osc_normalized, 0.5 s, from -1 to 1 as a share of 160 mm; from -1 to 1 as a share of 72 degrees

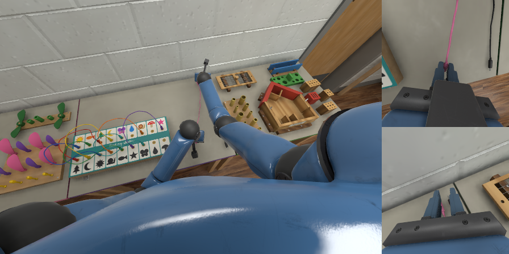R 810 -236 73, 78 -17 -61, -21 -98 0, 23. L 364 -97 71, 18 -18 -97, -32 -94 12, 11. Base. Camera 92 -13 769, 45 -9 -89, -20 -98 0

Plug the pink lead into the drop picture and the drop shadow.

[-0.069, 0.129, -0.156, -0.020, -0.085, 0.063, 0.51, 0.062, 0.131, 0.014, 0.022, -0.166, -0.036, 1.00, 0.000, 0.000, 0.000]
